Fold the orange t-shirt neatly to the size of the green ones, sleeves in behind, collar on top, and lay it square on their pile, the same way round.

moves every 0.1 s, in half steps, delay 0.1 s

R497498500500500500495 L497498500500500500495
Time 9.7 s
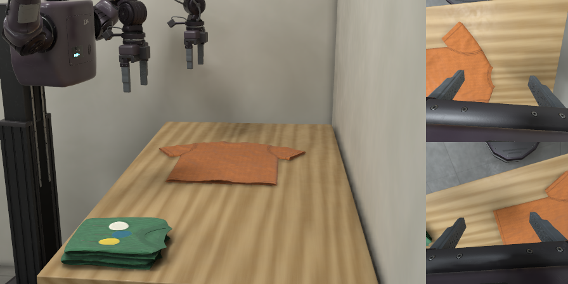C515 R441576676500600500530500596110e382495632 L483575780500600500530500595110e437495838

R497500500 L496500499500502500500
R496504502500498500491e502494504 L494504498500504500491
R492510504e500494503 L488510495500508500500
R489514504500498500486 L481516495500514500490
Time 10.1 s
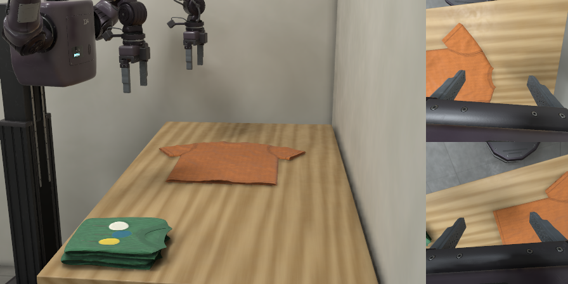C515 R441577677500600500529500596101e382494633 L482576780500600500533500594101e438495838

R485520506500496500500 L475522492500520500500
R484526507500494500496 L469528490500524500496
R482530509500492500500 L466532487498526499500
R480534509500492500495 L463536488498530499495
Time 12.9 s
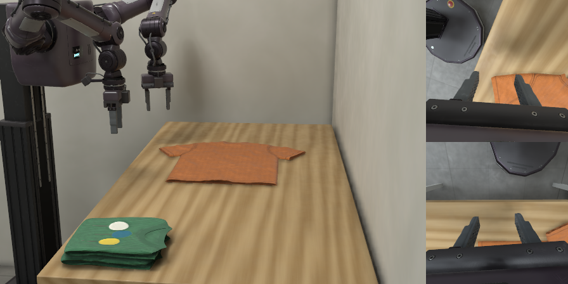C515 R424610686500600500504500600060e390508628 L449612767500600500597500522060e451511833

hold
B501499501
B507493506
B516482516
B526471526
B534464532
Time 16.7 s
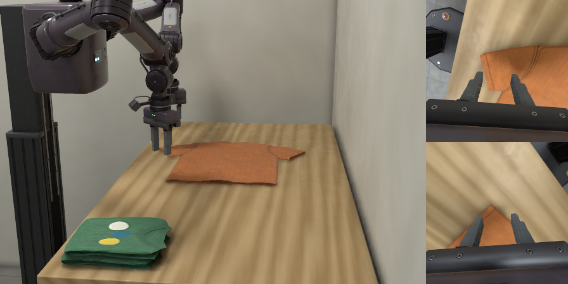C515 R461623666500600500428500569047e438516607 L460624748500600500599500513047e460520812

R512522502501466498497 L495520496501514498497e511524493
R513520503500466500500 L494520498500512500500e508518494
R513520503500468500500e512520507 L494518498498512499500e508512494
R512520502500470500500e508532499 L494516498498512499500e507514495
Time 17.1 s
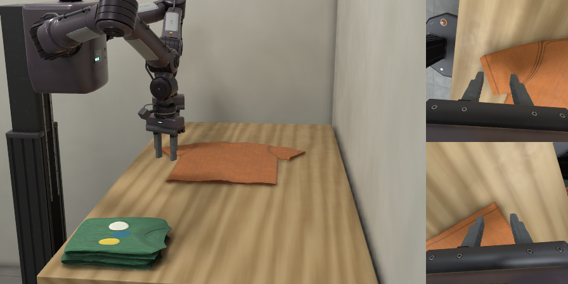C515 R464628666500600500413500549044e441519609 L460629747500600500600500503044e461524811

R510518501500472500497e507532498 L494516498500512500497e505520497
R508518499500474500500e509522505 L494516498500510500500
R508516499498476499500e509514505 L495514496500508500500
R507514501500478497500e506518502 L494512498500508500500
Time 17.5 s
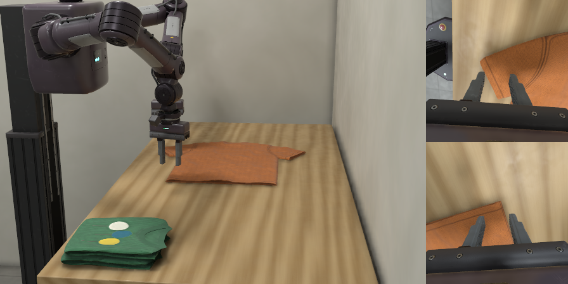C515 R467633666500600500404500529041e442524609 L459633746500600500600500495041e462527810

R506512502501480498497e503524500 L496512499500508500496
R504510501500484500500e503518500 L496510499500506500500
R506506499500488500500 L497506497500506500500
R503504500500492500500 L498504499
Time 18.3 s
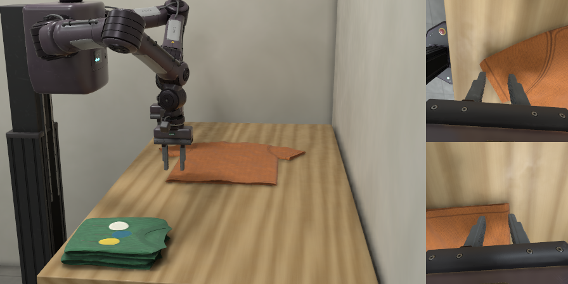C515 R469636666500600500401500512038e443527609 L458636746500600500599500488037e463529809

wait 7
R497498500
hold
hold
R497504500 L497506500
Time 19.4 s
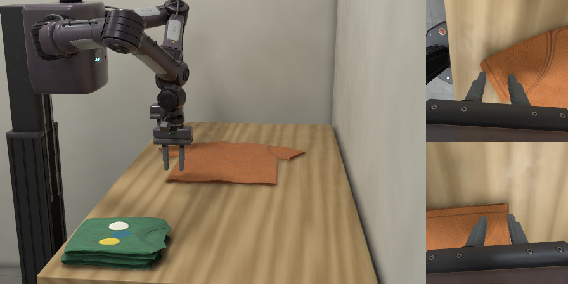C515 R469636666500600500401500512035e443527609 L458636746500600500599500488037e463529809

R496510499 L497512500
R496516499 L497516500
R497520500 L497520500
R497522500 L497522500
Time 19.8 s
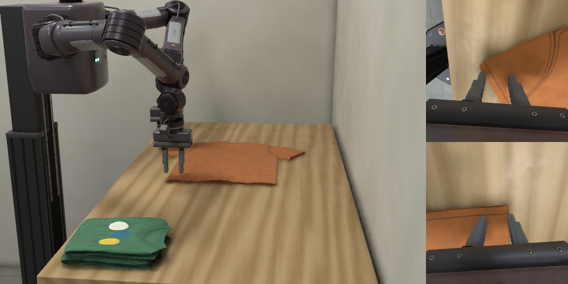C515 R468640666500600500401500512035e444529610 L458640746500600500599500488037e464531808

R496520499 L498518499e504524498
R497514500 L497514500e499524504
R497510500 L497510500e498520506
R497508500 L497508500
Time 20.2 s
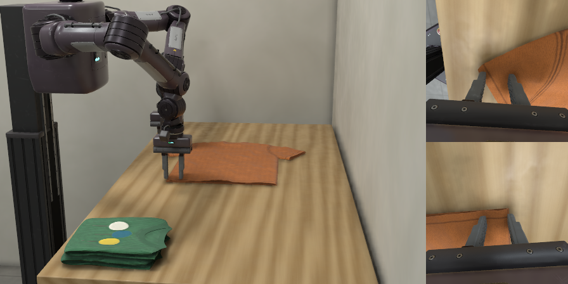C515 R468643666500600500401500512035e445531610 L458643746500600500599500488037e464536809

R499506502 L500508500
R499504502
R497502500 L498502499500502500497
hold
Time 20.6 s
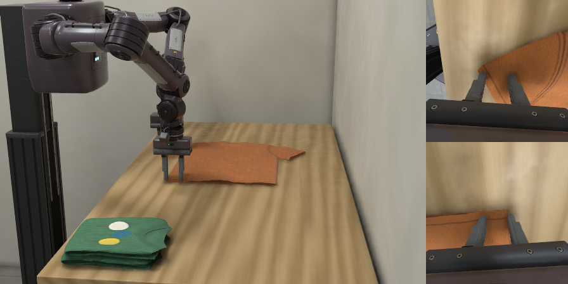C515 R468644666500600500401500512035e445532611 L458644746500600500599500488037e464537809

hold
L498504499498500499508
hold
L497502500
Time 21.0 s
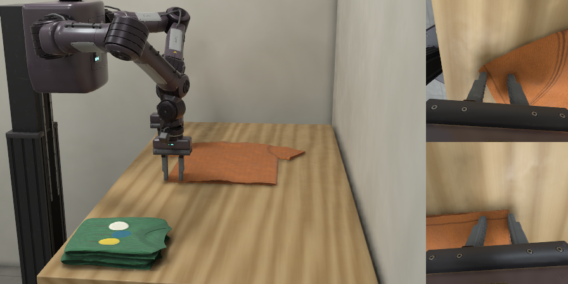C515 R468644666500600500401500512035e445532611 L458644746500600500599500487034e464537809

hold
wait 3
R500502500500500500496 L500502500500500500496
R503502500500500500490 L503502500500500500490
R503502500500500500490 L503502500501500498490
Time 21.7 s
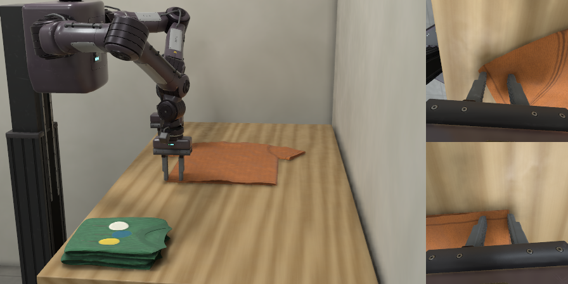C515 R469644666500600500401501512030e445532611 L458644746500600500599500487035e464537809

R503502500502500501490 L506502499501500498490
R503502500 L506502499500500500497
R504502498500502500497 L506502499500498500490
R504502498 L504502501500498500490
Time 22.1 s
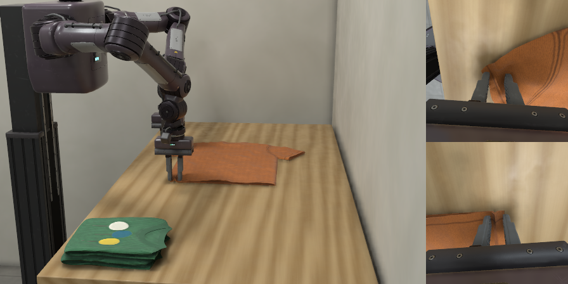C515 R470644666500600500401500512017e445532611 L459644746500600500599500488023e464536809

R504502498500500500496 L504504501500500500490
R504502498 L503502500
R503502500500500500497 L504502498501500498495
R503502500 L506504499
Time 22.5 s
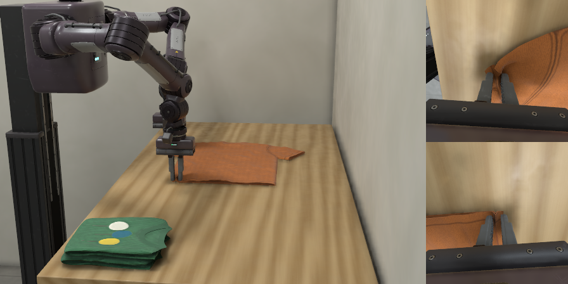C515 R471644666500600500401500512010e445532611 L460644745500600500599500488008e464536808

R503502500500500500497 L504502501500500500497
R506502499 L504502501
L503504500500500500503
hold
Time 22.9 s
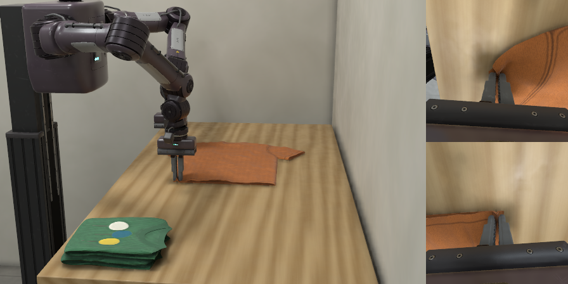C515 R472644666500600500401500512005e446532612 L461644745500600500599500488004e464536808

hold
L500502500500500500495
hold
hold
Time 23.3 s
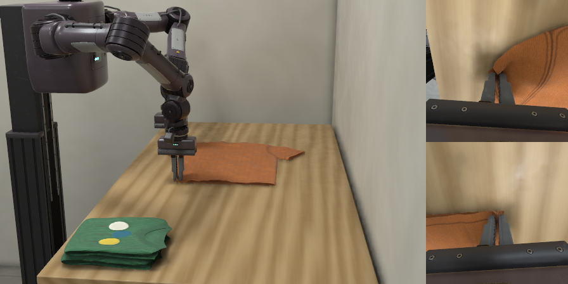C515 R472644666500600500401500512005e446532612 L462644745500600500599500487006e464536808

hold
hold
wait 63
R501500498500500503500 L500496500
R501496498 L500488500
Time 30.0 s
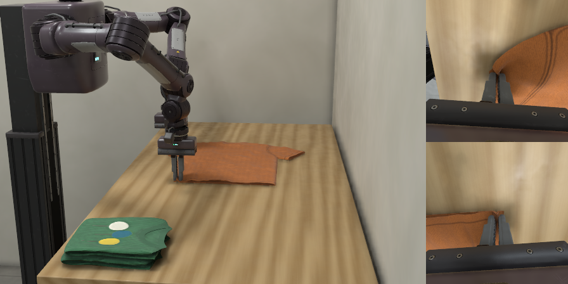C515 R472644666499600500401499512005e446532612 L462644745500600500599500487004e464536808

R500494500500500503500 L500482500
R497490500502500504500 L500478500500500503500
R500488500502500504500 L503474500
R501488498501500506500 L504472498500500503500
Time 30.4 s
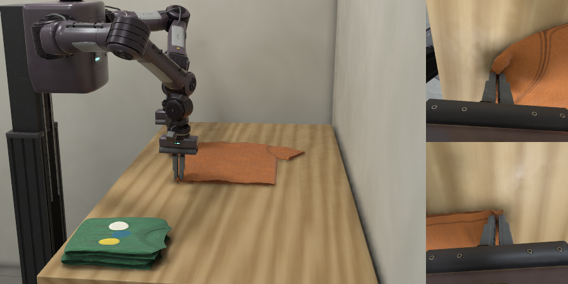C515 R472642666497600501401496512005e446531612 L463640745498600500599502488003e463534809

R500488500501500506500 L508472499
R503488500501500506500 L511472499500500503500
R503488500501500506500 L514470499502500504500
R503486500501500506500 L518468497502500504500e502478494
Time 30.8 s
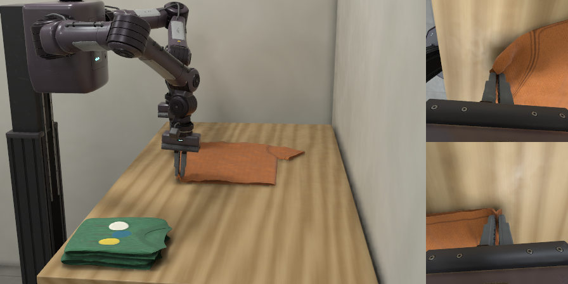C515 R473640666492600501401492512005e446530612 L465633745496600501599504488003e463531810

R506486499501500508500 L521470497500500503500e502476491
R507486498501500508500 L525470498500500503500e501482493
R508488499502500507500 L529470496501500506500
R508488499502500507500 L534472494
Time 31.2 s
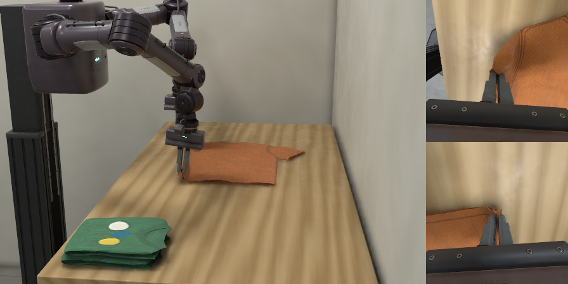C515 R475637666486599502402486512005e447529614 L471627744493600501599507488003e463526809

R510488498501500508500 L538476495500500503500
R510490498501500508500 L541478495500500503500
R511492499501500508500 L544480495502500504500
R513492497501500508500e515494526 L546484494502500504500
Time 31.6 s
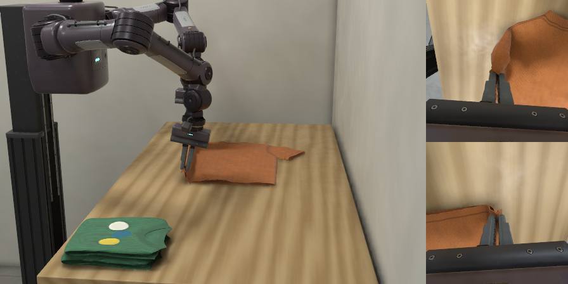C515 R478635665480598503403479512005e449529616 L481622743490599501599510488003e464524806

R513494497501500508500 L548488493500500503500
R514496499501500508500 L548492493500500503500
R513498497501500508500 L548496493502500504500
R513498497501500508500 L549500494502500504500
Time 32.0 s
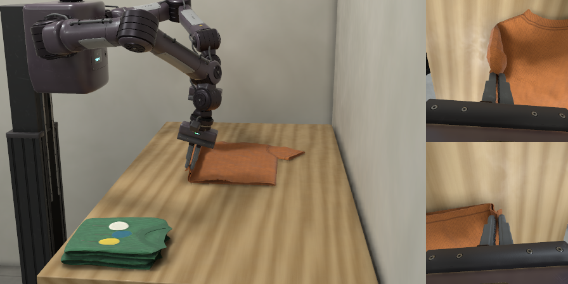C515 R481634665473596503404473511005e451528621 L492620742487599502598514488003e467523800

R513500497501500508500 L549504494499500504500
R513502497501500508500 L546508494499500504500
R511502499501500508500 L544512495500500503500e516502456
R511504499499500507500 L541516495500500503500
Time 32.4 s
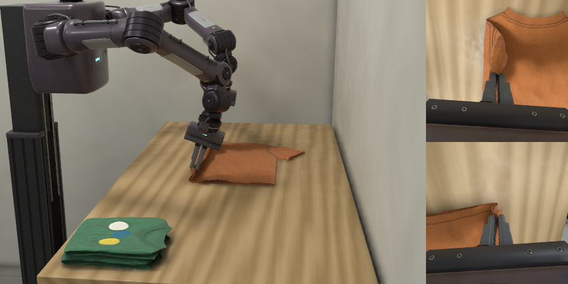C515 R484635664466594504407466511005e454530626 L503622740483598502598517488003e471524792

R510504498501500506500 L538516495500500503500
R508506499502500507500 L532520496
R507506498501500508500 L529522496500500503500
R506508499501500508500 L527524496502500504500
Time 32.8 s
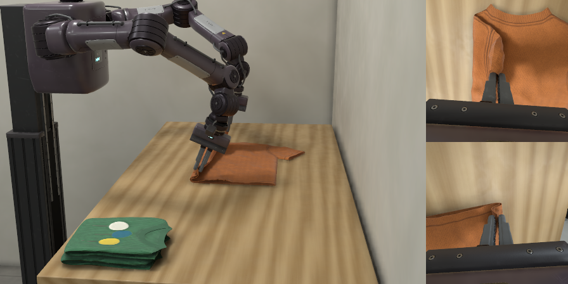C515 R487636664461592505409461511005e457532632 L511627739480598502597520488003e473527783

R504508501502500507500 L523524498
R503508500501500506500 L518524497500500503500
R501506498501500506500 L514524499
R500508500501500506500 L511524499500500503500
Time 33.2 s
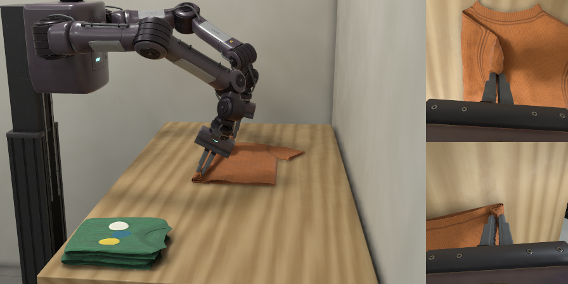C515 R488638664456590505411456510005e458535637 L516633739478597503597522488003e475532775

R498508499501500506500 L507524501
R500506500501500506500 L504522498502500501500
R498506499 L501520498500500503500
R497506500500500503500 L500518500
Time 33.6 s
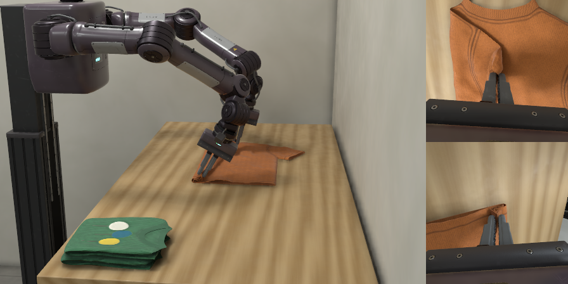C515 R489640664453588506413452510005e460538642 L518638738476597503596525488003e475537770

R496504499499500504500 L499516502
R496502502500500503500 L499512502502500501500
R496502502502500501500 L496506502
R496500499
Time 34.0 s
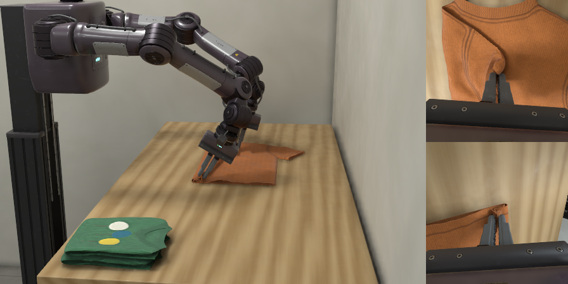C515 R489641664451587506414450510005e460539645 L518641738474597503596526488003e475539767

hold
hold
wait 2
R493500499
R491500498 L493498502
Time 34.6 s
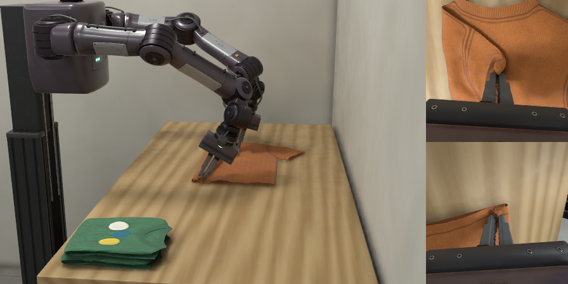C515 R489641664451587506414450510005e460540645 L518641738475597503596526488003e475539767

hold
hold
hold
hold
R496498499500500497504 L496500502498500499510
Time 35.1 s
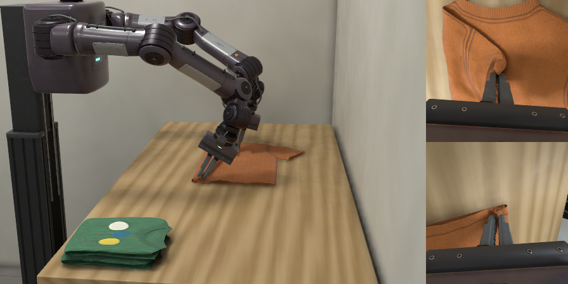C515 R489641664451587506414450510005e460539644 L518641739475597503596526488003e475539767

R497498497498500493511 L497498500500500497512
R500496497497500487500 L500496500499500494500
R501494498497500482519 L503496500499500492521
R504494498498500477500 L504496501499500492500
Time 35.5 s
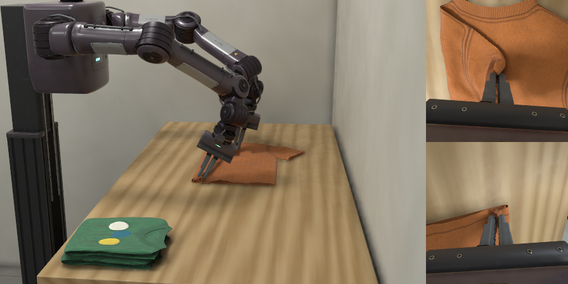C515 R490641664459591505410458511013e458536637 L519641738479598503597522488011e475538771

R506494499496500476519 L504496501498500490521
R508494499498500477500 L506498499498500490500
R508496499498500480500 L507498498499500492500
R508500499497500482500 L510498498499500492500
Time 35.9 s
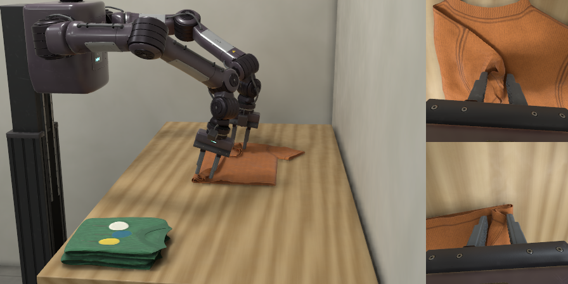C515 R492640663475597503404474511032e455533627 L521641738485599502598515488032e475537774

R511500499498500483500 L511498499499500492500
R514500499498500483500 L516500500499500492500
R517500496498500483503 L520500498499500492503
R518500497498500483500 L520500498499500492500
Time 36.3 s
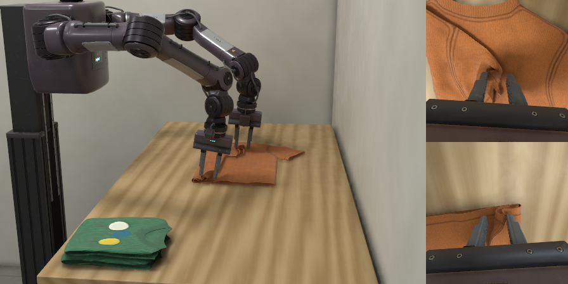C515 R495640663487599501402487512032e453532623 L525641738491600501599509488032e475537775

R520500498497502485500 L520500498499500492500
R520500498499500486500 L520500498499500492500
R520502498499500489504 L518500497498500493500
R517502498499500492500 L515500497498500493500
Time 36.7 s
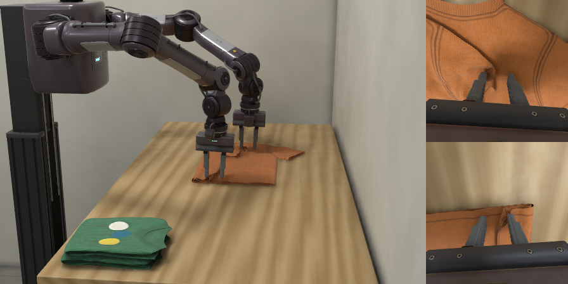C515 R500641662498600500401498512036e452532622 L530641737497600500599503488035e475538774

R514500499 L513498497498500493500
R513492497500500497500 L510492501499500494500
R511484499 L507484501499500494500
R508474499 L506472499501500493500
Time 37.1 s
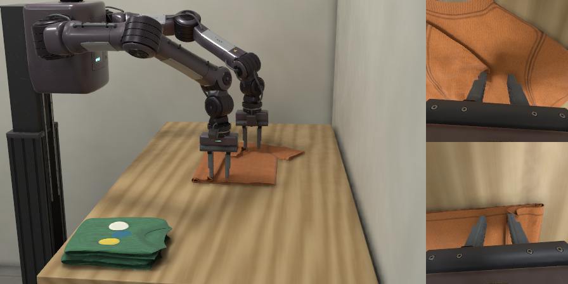C515 R504640662500600500401500512036e452532622 L533640737502600500599498487035e475537775

R508464499e504480511 L506464499501500493500
R508458499 L504460501499498494500
R508456499 L504456501498500496500
R506458499 L503458500498500496500
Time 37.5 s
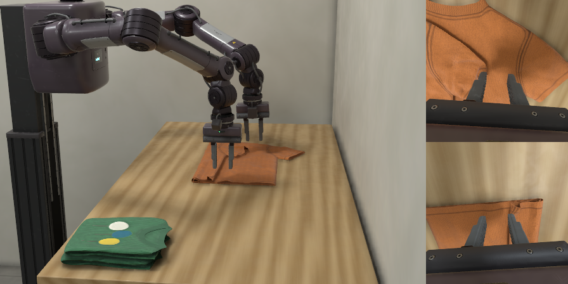C515 R506631662500600500401500512036e452526623 L535631737506600499599494488035e475532778

R504462498 L503462500499500494500e497476503
R503472500 L500472500
R501482498 L500480500
R500490500
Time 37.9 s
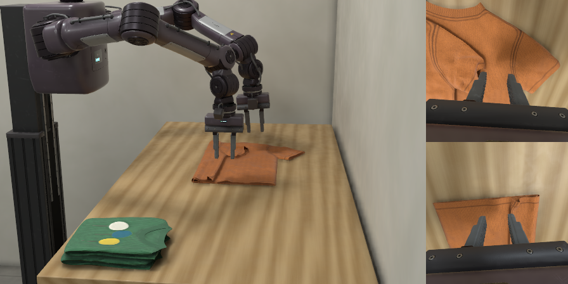C515 R507625661500600500401500512036e451524622 L535625736508600499599491488035e474527779

hold
hold
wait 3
R500498500
hold
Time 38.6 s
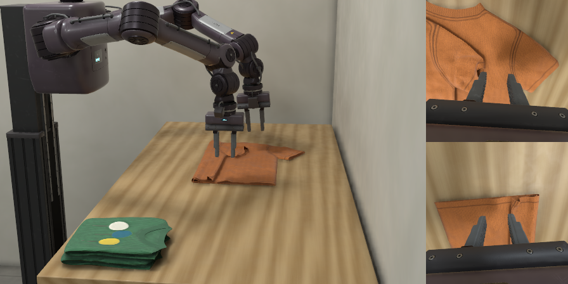C515 R507625662500600500401500512036e451523623 L536625736508600499599492488035e474527779

hold
hold
B502500500
B509500500
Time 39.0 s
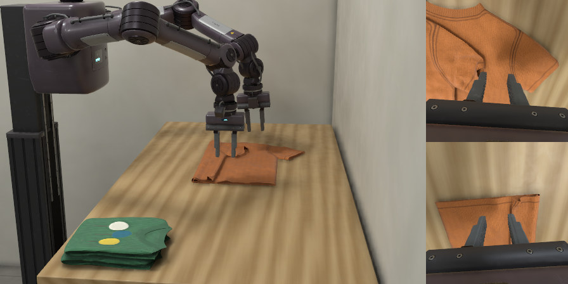C515 R508625662500600500401500512036e452523623 L536625736508600499599492488035e474527779

B518500500
B527500501
L503502500500500500500 B534499501
B538499501
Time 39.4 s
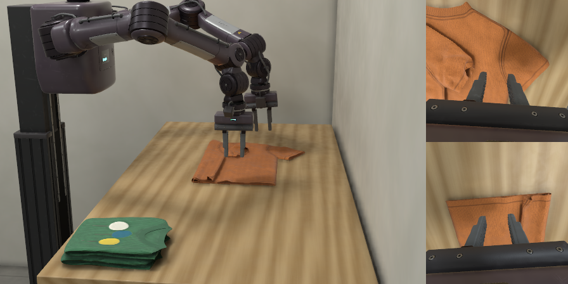C515 R519625660500600500401500512036e463524622 L546625735508600499599492488035e485528778

B539500501
R494496501 B537500501
B533499501
B526499501
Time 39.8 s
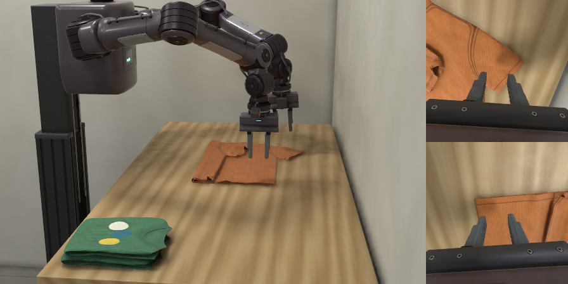C515 R535625659500600500401500512036e479523619 L563625733509600499599491488035e501527776

B518500501
L494496501 B509500500
hold
hold
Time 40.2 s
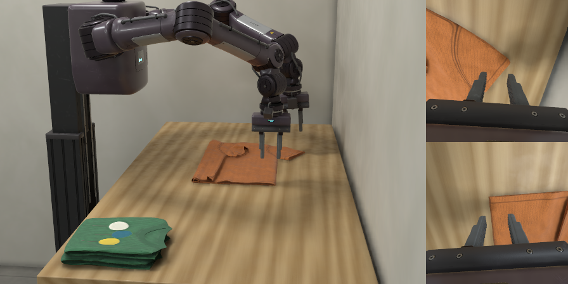C515 R540625658500600500401500512036e484523618 L568625733509600499599491488035e506527776

hold
hold
hold
hold
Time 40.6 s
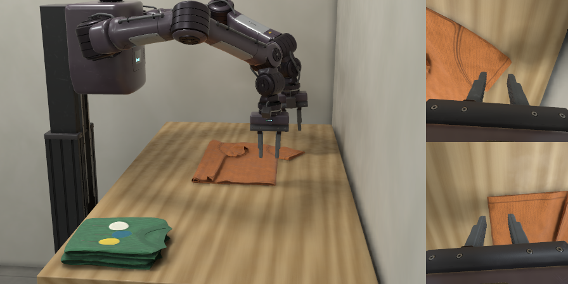C515 R540625658500600500401500512036e484524619 L567625733509600499599491488035e506527776

hold
hold
R497502500 L497502500500500500500
R498510499 L500510500500500503500
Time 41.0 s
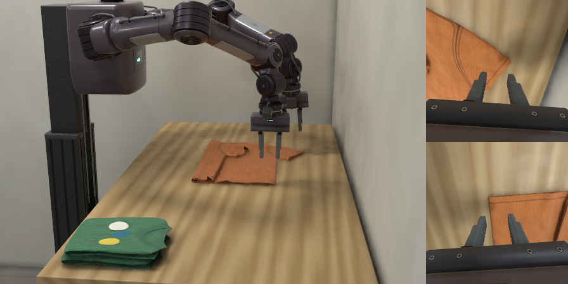C515 R540625658500600500401500512036e484524619 L568625733509600499599491488035e506527775

R498520499 L500518500
R498524499 L501524498502500504500
R497528497 L503528500501500506500
R498530496 L503530500501500506500
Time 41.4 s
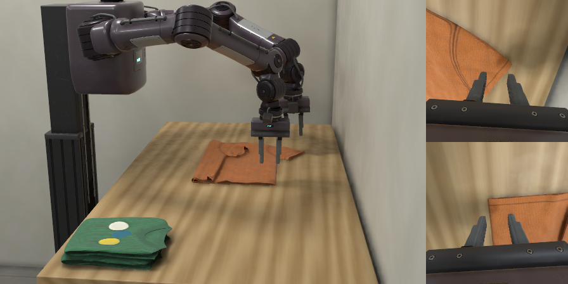C515 R540631658500600500401500512036e485527619 L569631733505600500599495488035e507531771

R498530496 L503528500501500506500
R497526497 L501526498501500506500
R498518499 L500518500
R497512500 L499510502500500503500
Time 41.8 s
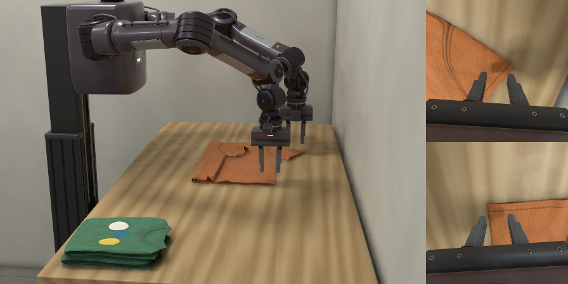C515 R540636657500600500401500512036e486530620 L570636732501600500599499488035e507537765

L497504503
R497500500 L496500502
hold
hold
R497502500 L496502502
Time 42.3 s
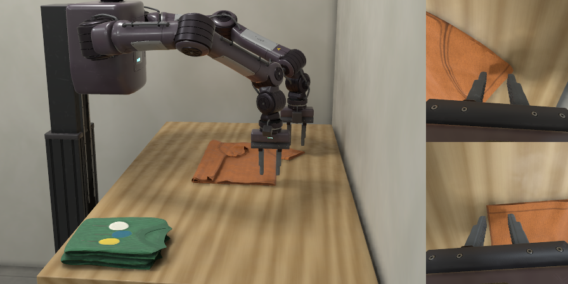C515 R540637657500600500401500512036e486531620 L570637732500600500599500488035e507538763

R497508500 L494508501
R494514501 L496514499
R494518501 L496518499
R494518501 L496520499
